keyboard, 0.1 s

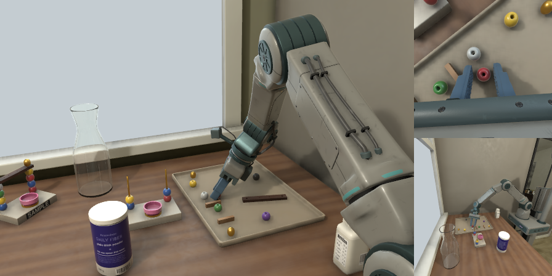R 16 518 933, -50 86 11, 21 0 98, 31. Base. Camera 541, -1 36 93, 100 2 0

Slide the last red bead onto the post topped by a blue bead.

-
